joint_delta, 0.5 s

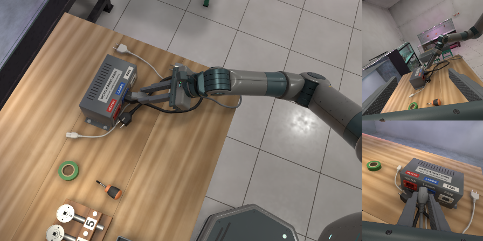R joints 31 40 -33 109 -143 58 17, 729 -225 111, 74 34 -59, 41 -91 0, 26. L joints 20 27 19 116 -80 88 -55, 552 243 306, 35 -92 -16, -91 -29 -31, 128. Torso joints 782. Camera 480 139 1073, 10 -34 -93, -87 -49 9

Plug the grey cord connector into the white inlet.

R444461546458343507606490 L500500500499500500500500
